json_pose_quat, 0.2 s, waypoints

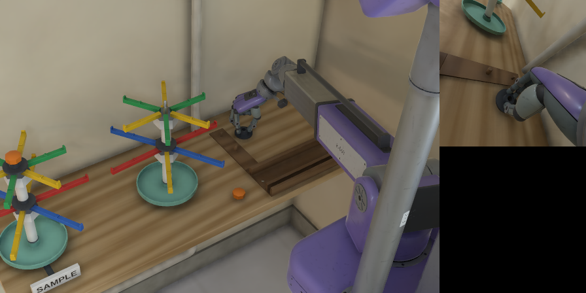R 738 -139 24, 0 0 -100, 50 86 0, 17, tips 15 30 122, 24 64 123, 6 61 124, -9 31 77, -18 32 69. Base. Camera -457 808 1297, 61 -44 -66, -56 -83 3
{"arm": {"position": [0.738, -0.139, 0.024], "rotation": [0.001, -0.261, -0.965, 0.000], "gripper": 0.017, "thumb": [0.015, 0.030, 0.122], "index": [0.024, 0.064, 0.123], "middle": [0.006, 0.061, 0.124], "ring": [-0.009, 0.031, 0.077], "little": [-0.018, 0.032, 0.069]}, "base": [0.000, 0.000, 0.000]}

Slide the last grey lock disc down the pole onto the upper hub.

{"arm": {"position": [0.727, -0.106, 0.107], "rotation": [-0.001, -0.257, -0.967, 0.000], "gripper": 0.002, "thumb": [0.016, 0.042, 0.119], "index": [0.023, 0.058, 0.122], "middle": [0.006, 0.054, 0.121], "ring": [-0.008, 0.029, 0.072], "little": [-0.016, 0.030, 0.062]}}
